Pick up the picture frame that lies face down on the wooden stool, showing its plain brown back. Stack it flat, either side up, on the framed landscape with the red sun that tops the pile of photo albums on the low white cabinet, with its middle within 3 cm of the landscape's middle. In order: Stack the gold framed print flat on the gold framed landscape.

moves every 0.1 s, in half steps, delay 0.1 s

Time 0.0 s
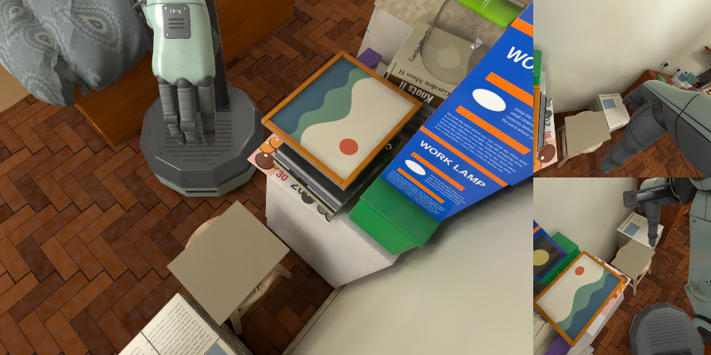C565 R476603333500600500502500400115t519487648i527625649m505626650r484626645e444613409

hold
R504510490500502500500t500503501i500496501m500496500r500496500
R513524474499504499500t500507501i500493501m500493500r500493500
R522542455496506496500t500510501i500491500m500490500r500490500
R530556440495508493500t500511500i500490500m500489500r500490500
R533564433495510493500t500510500i500490500m500489500r500489500
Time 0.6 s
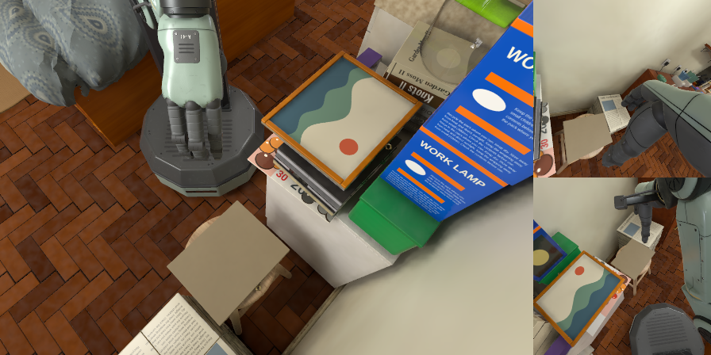C565 R479609326502600499498499400101t520496649i527616650m505617650r484617645e443613409

R533566430493510493500t500510500i500490500m500489500r500489500
R532568432493510493500t500511500i500490500m500489500r500489500
R531568433491510492500t500511500i500490500m500489500r500490500
R531570433491510492500t500511500i500489500m500489500r500490500
R531570433492510490500t500510500i500489500m500490500r500490500
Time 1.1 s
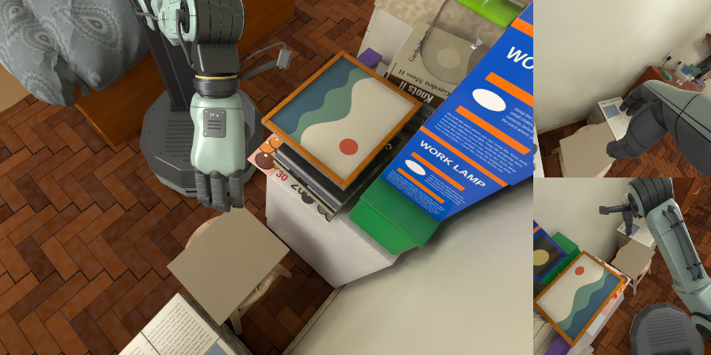C565 R488628307507600494489495401068t520512649i527600650m505599650r484600645e444612407

R529570432491510489500t500503500i500495500m500495500r500495500
R529570432491510489500t500502500i500497500m500497500r500496500
R528570433491510489500t500502500
R526572435490508491500i500497500
R526572435491508489500t501511498i500493499m500496499
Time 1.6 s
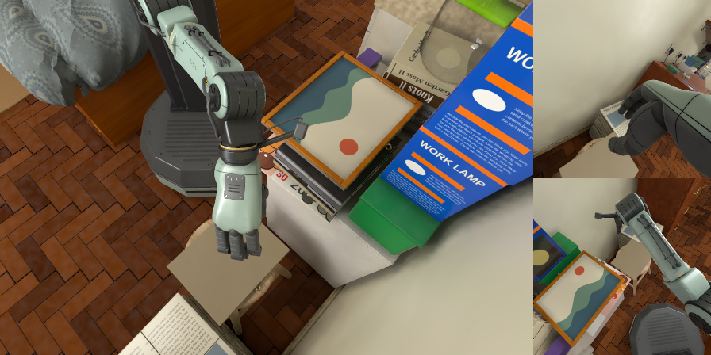C565 R497648288515598487479490403053t520520649i527591650m505591650r484592645e448610401

R525570436489508488500t500501500i500499500m500499500
R521566441489508488500i500502500
R517558448492506488500t499496501
R515552451494504489500m500501500
R512548454494504489500
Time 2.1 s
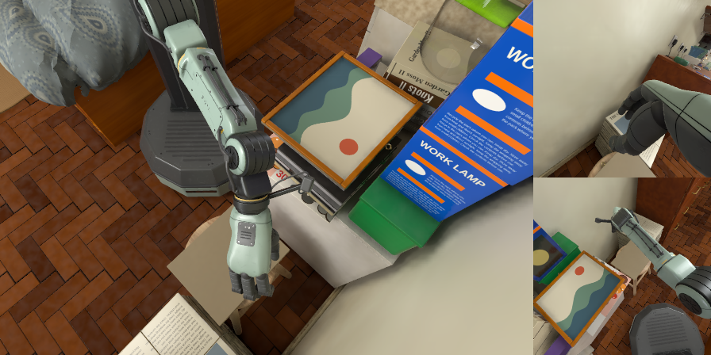C565 R503666272524595480472487405050t519522649i527590650m505590650r484592645e453604390

R509542460495504487500
R506528476
hold
hold
R500498500
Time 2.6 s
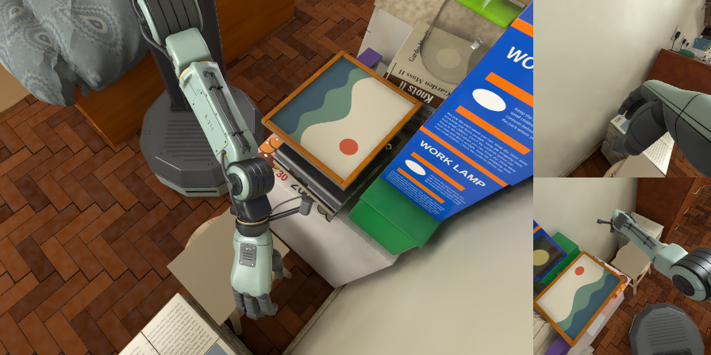C565 R505673265529593477470486406050t519521649i527591650m505591650r484592645e456598380

hold
hold
R500502500
R500510500e500512500
R500522500e499526501
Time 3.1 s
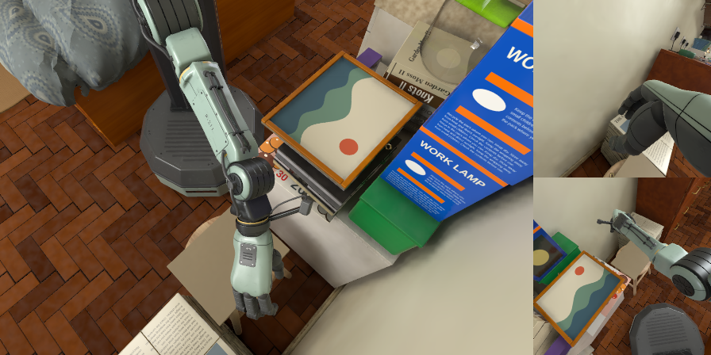C565 R505674265529593477470486406050t519521649i527591650m505591650r484592645e456597380

R500534500e499536501
R500540500e500540500
R500548500e501540499
R500552500e503538494
R500548500e500540497
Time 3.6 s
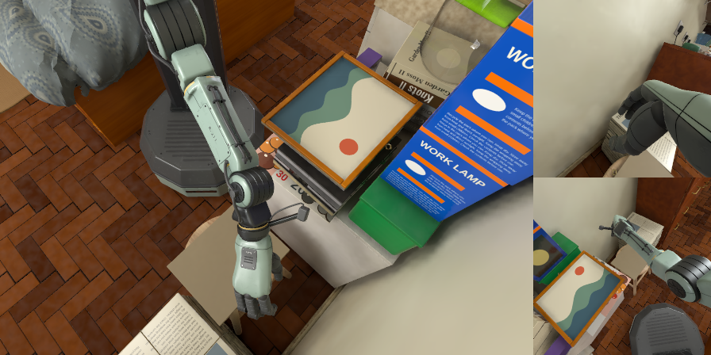C565 R505685265529593477470486406050t519521649i527591650m505591650r484592645e457606380

R499544499e500542500
R500544500e500542500
R500542500e500542500
R500538500e499544501
R500540500e499544501
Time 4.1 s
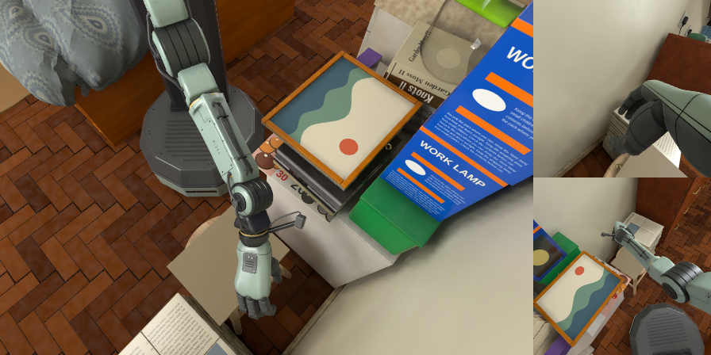C565 R505697265529593477470486406050t519521649i527591650m505591650r484592645e457618379

R500542500e499544501
R500542500e499544501
R500542500e499544501
R500544500e500544500
R500546500e500544500
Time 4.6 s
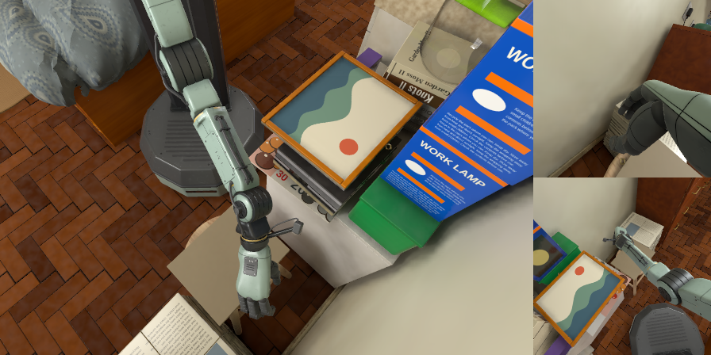C565 R505709265529593477470486406050t519521649i527591650m505591650r484592645e457630379

R500544500e499544501
R500544500e499544501
R500544500e499544501
R500542500e499544501
R500538500e497546503
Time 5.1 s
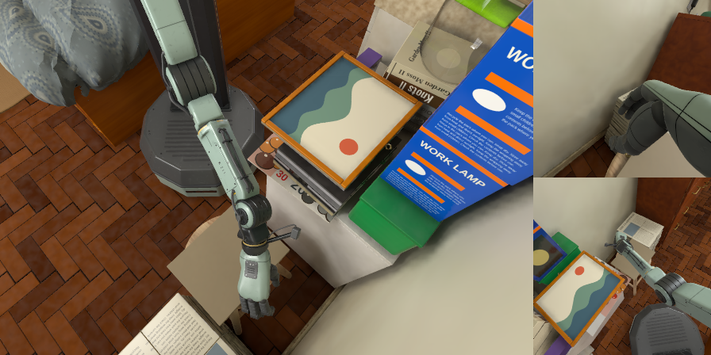C565 R505721265529593477470486406050t519521649i527591650m505591650r484592645e457642379

R500530500e496546507
R500518500e497532506
hold
R500500500
hold
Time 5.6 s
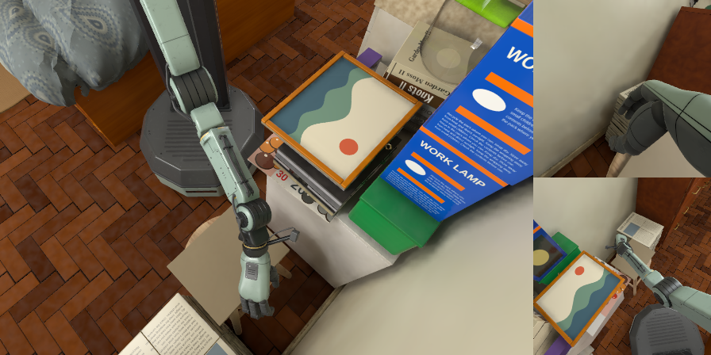C565 R505727265529593477470486406050t519521649i527591650m505591650r484592645e456651380

hold
hold
R499522501
R496540504
R495542506
R493532507
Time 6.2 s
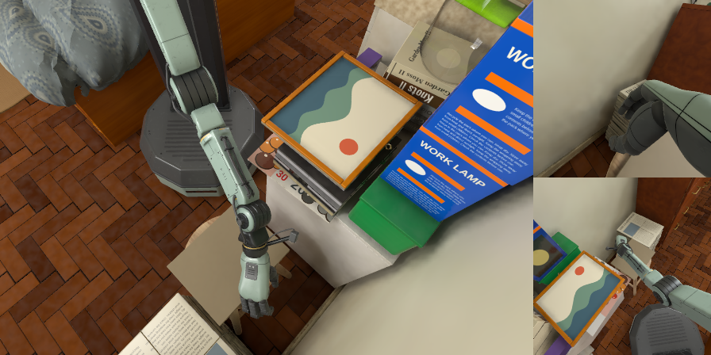C565 R505731265529593477470486406050t519521649i527591650m505591650r484592645e457650379

R487520515
R478510521
R473504524
R469502528
R465502533
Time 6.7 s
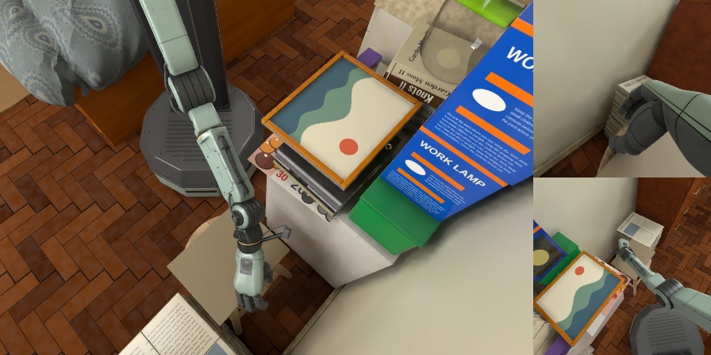C565 R500736270529593477469486406050t520522649i527591650m505591650r484592645e454654383

R462502536
R462502536
R463502534
R463502534t498499499
R463502534
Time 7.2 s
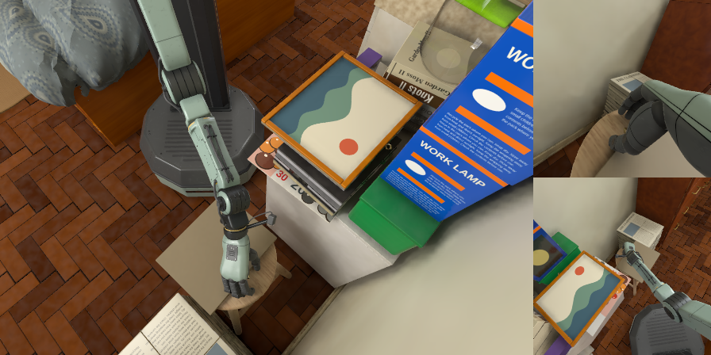C565 R491736279529593477469486406049t520522649i527591650m505591650r484592645e446662396

R463502534t498498499
R465502533
R473502527t498498500
R484502515t499499501
R492502506t500500501
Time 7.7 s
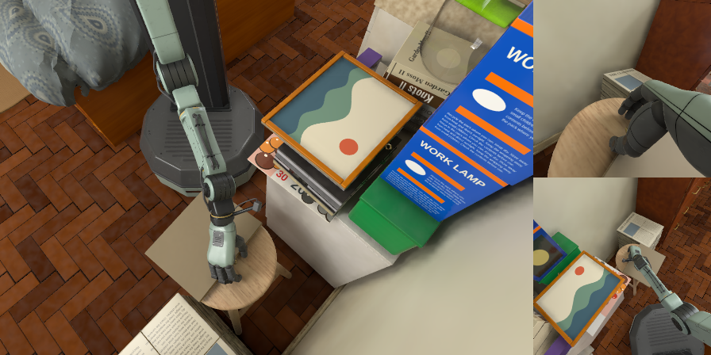C565 R482736287529593477470486406051t519521648i527591650m505591650r484592645e439667408

hold
hold
hold
hold
R507488495
R510476492500502497500t498499500
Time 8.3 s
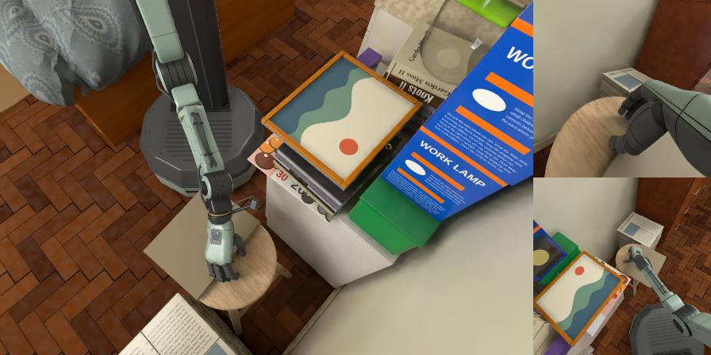C565 R480736288529593477470486406050t520522649i527591650m505591650r484592645e439667409

R507462490498506487500
R498458496500512476500t501500500
R478456504502518464500
R458460513506524457500
R439468523506528454500
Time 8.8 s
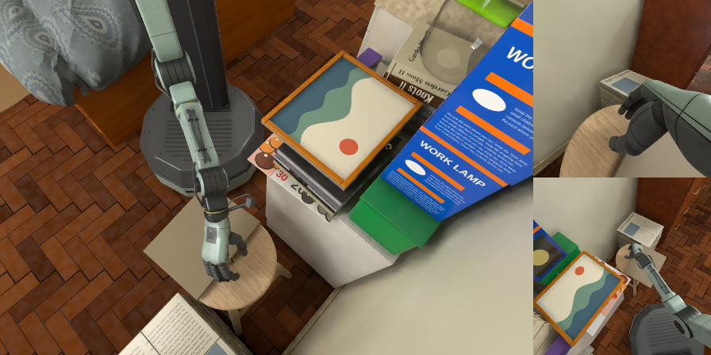C565 R480726287542587474459493409051t519521649i527591650m505591650r484592645e437668411

R425476532508528456500
R417486541509528457500
R413490545511530458500
R410492548511532458500
R409492553512532460500
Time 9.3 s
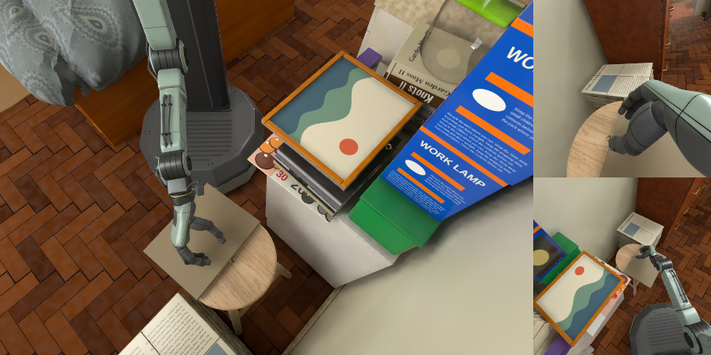C565 R463720295565568466441518422051t520521649i527591650m505591650r484592645e430670427

R409496556513532458500
R414496557513530458500
R415498558515530460500
R419502559516530461500
R425508559515530460500
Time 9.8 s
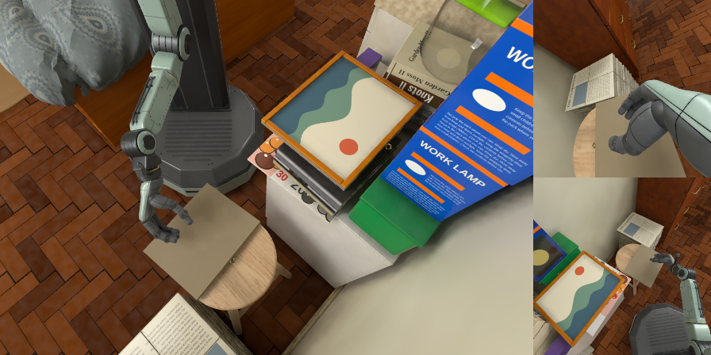C565 R437716311576542450435555448051t520521649i527591650m505591650r484592645e431670442

R434516559515530460500
R445530555518528459500
R457544550518528459500
R474560544516526458500
R491568537518524457500
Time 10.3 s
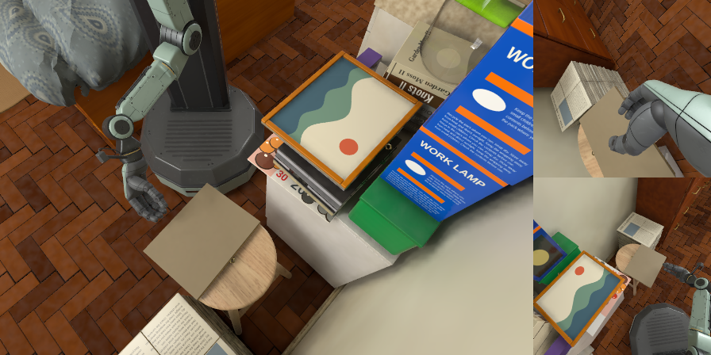C565 R420721326572521434452584475051t520521649i527591650m505591650r484592645e438669448

R504572531518524457500
R511572526518522457500
R515560519515518462500
R516546512511514470500
R516532509509510478500
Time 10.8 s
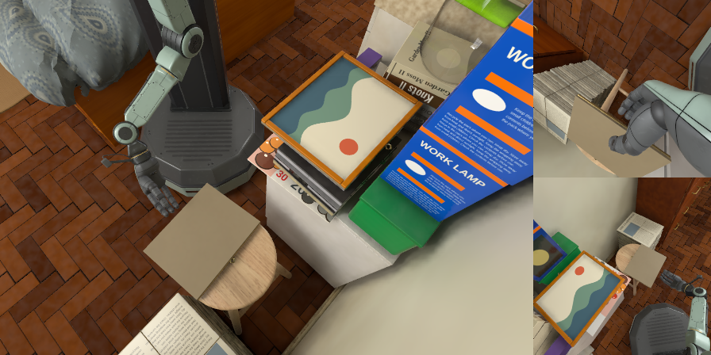C565 R421738334562504421487599495051t520521649i527591650m505591650r484592645e438669446

R512520505506506484500
hold
hold
R500500500501500501500
hold
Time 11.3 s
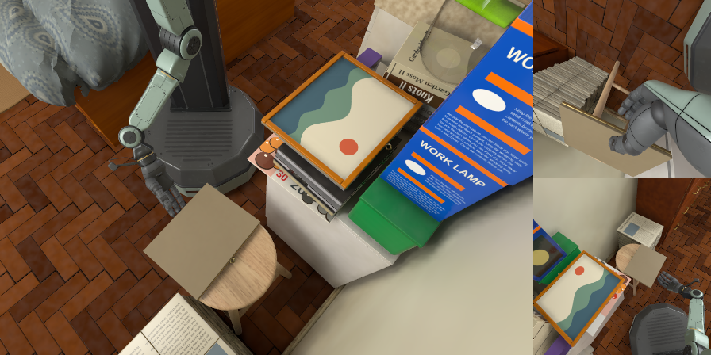C565 R423743335558500418500600500051t520521649i527591650m505591650r484592645e437669444

hold
R515500484t500502500i500498500m500498500r500498500
R530498467500498500500t500505500i500495500m500495500r500495500
R540498456t500505500i500495500r500495500
R547498451500496500500t500505500i500495500m500495500r500495500
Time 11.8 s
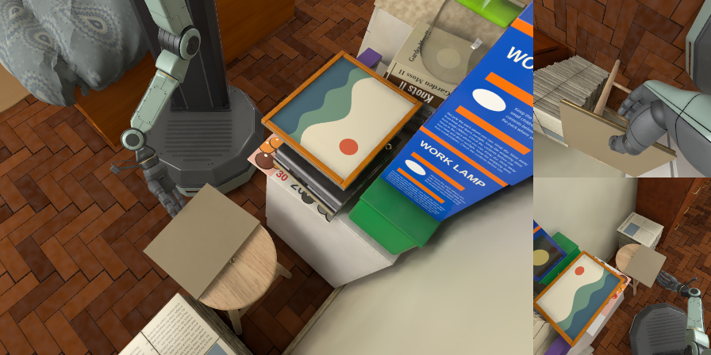C565 R426743331558500418500600500047t520523649i527589650m505589650r484589646e436670444

R547498457t500504500i500495500m500495500r500495500
R542496463500496500500t500504500i500495500m500495500r500495500
R534496474t499505500i500495500m500495500r500495500
R522498482t499505500i500495500m500495500r500495500
R512500492t500505500i500495500m500495500r500495500
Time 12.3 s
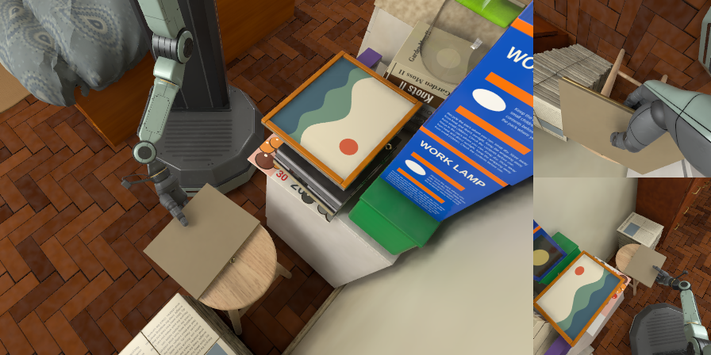C565 R437742321560500420500600500034t520529649i527581650m505582650r484582645e431670440

Rt500505500i500495500m500495500r500495500
Rt500505500i500495500m500495500r500495500
Rt500505500i500495500m500495500r500495500
Rt500505500i500495500m500495500r500495500
Rt500505500i500494500m500495500r500495500
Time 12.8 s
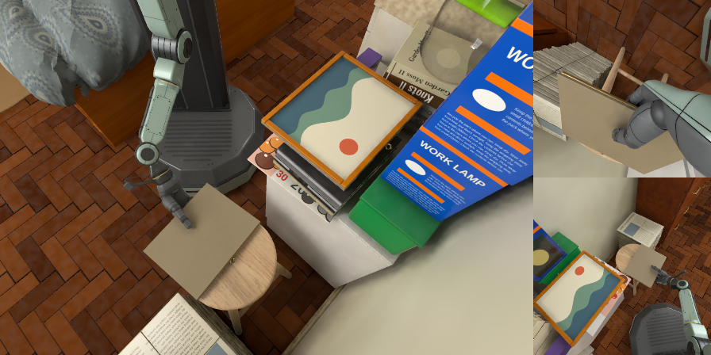C565 R440742319560500420500600500016t520537649i527573650m505573650r484573646e431670439

Rt500505500i500494500m500495500r500495500
Rt500506500i500494500m500495500r500495500
Rt500500499i500494500m500495500r500495500
Rt500503499i500498499m500498500r500495500
Rt501516495i500491496m500497498r500494500
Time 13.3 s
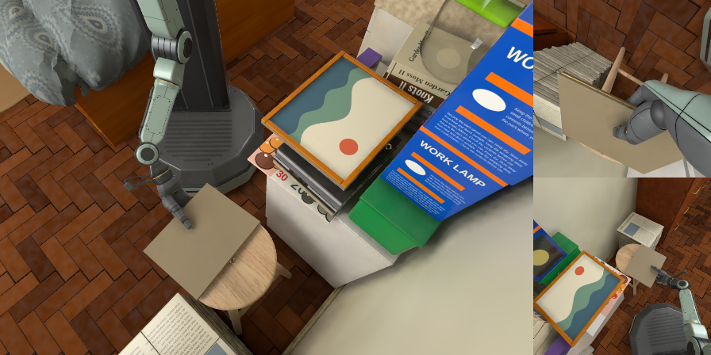C565 R439742319560500420500600500005t520541650i527566651m505566650r484566646e431670439

R500494500t503531488i499485493m500494496r500496498
R500484500t505540482i499479490m501491495r501493497e500486500
R500474500r501492496e500472497
R500466500t505537483i501478490m501490495r501493497e498462496
R500458500i504477490r501494497e499460499
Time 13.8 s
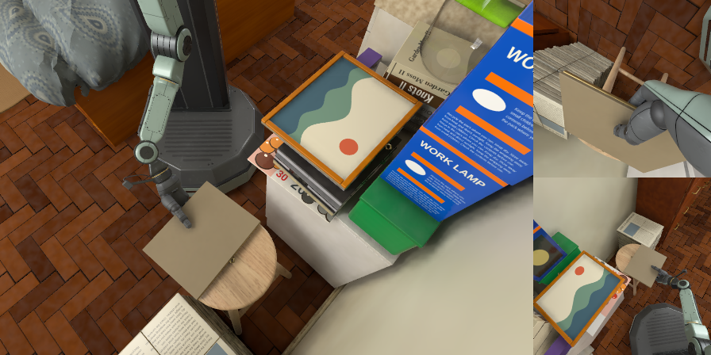C565 R440739319560500420499600500001t519544648i522565650m506565649r484563646e431667440

R500450500e500458503
R500444500e502458504
R500450500m500492496r501497499e501458501
R500458497e500458497
R501460499e500458497
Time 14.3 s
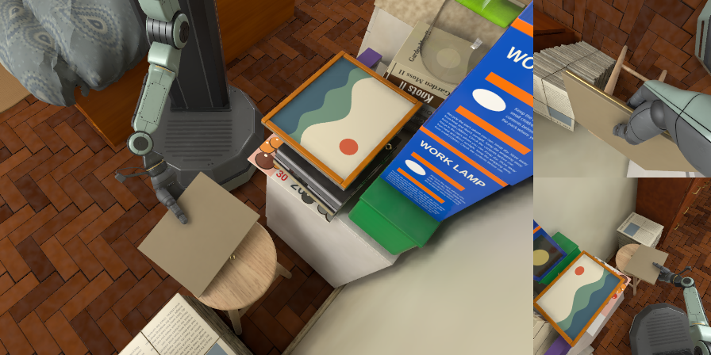C565 R440726319560501420499600500002t520544649i524565650m506564649r484561645e431656440

R500456500e500458500
R499456501e500458500
R500456500e500458500
R500458500t502537482e500458497
R500458500e500458497
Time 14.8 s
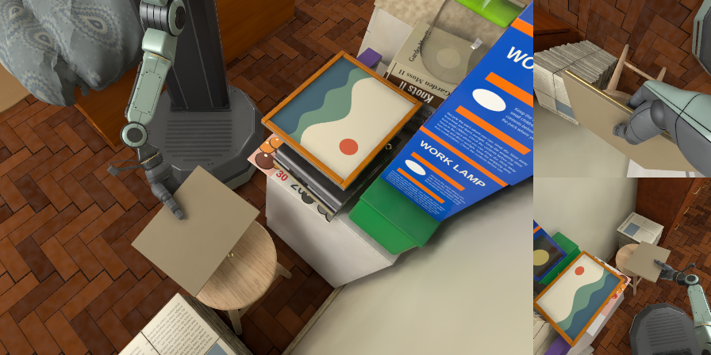C565 R440715319560501420499600500002t520544649i524565650m505564649r484561645e431644440

R500456500e500458500
R500456500e500458500
R500458500e500458500
R500458500e500458497
R500456500e500458500
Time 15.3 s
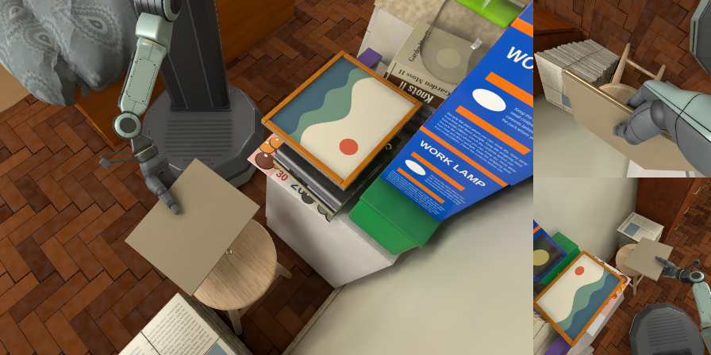C565 R440703319560501420499600500002t520544649i524565650m505564649r484561645e431632440

R500456500e500458500
R500456500e500458500
R500458500e499458499
R500458500e499458499
R500462500e500458497
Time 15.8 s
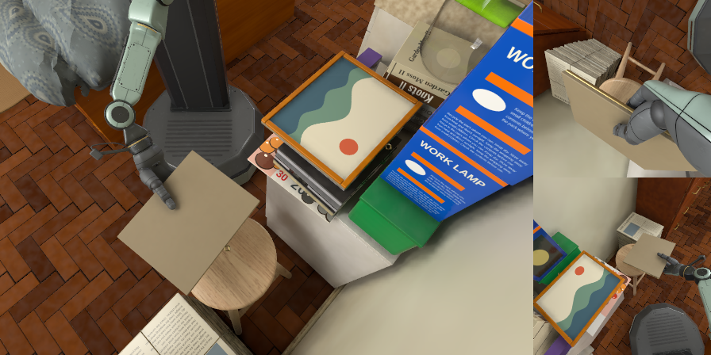C565 R440693319560501420499600500002t520544649i524565650m505564649r484561645e431621440

R500470500e498460493
R500480500t501537483i501476489m501493497r500497499e500472494
hold
R501496501500500497500
Ri498479490r500495498
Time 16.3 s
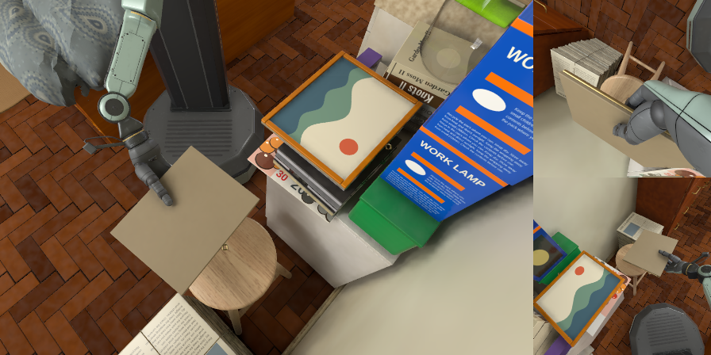C565 R439685319560501420499600500002t520544649i527565650m506564649r484562645e431612439

R500496500499500499500
hold
Ri504474488
R505488494499494499500
R512474487499486499500
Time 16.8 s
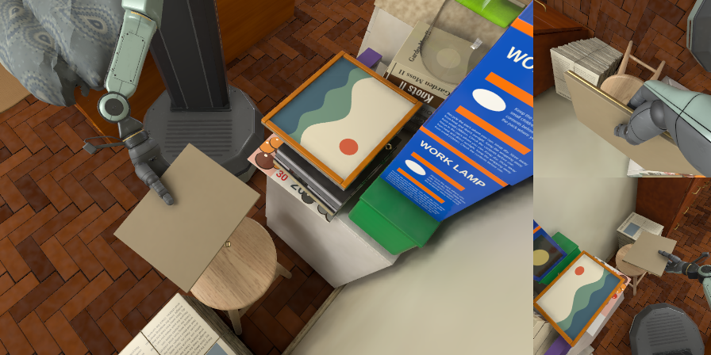C565 R440685319560500420500600500002t518544649i522565650m506564649r483561645e431613439

R519458476499476499500i501476489
R523444469497466497500
R525434466496462499500
R527430468496462499500i500477489r501495498
R530428470497462497500
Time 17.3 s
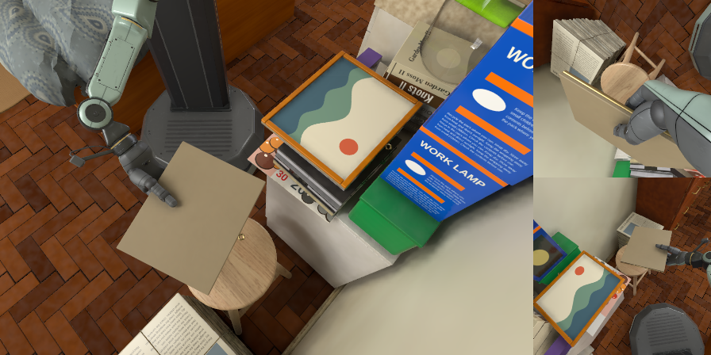C565 R446673313578499437501600498002t519544649i526565650m506564649r483562646e428613430

R530428473497462497500
R531430477497462497500
R533430479498462496500
R536434484498462496500
R539440492498462496500
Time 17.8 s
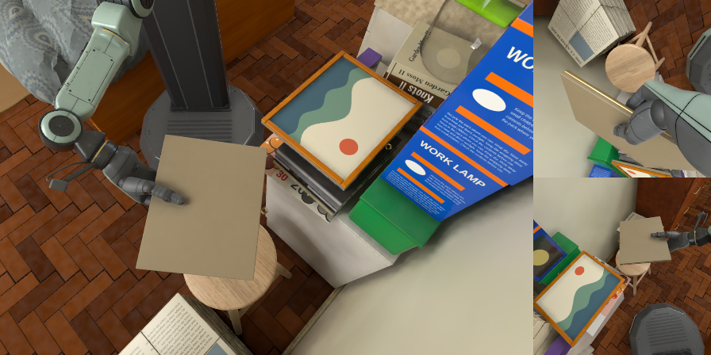C565 R454656308593497464502600497002t519544649i525565650m506564649r483562646e424611413

R545450501498462496500
R551458509497462494500
R557470517498462496500
R562480524498462496500
R568488529498462496500
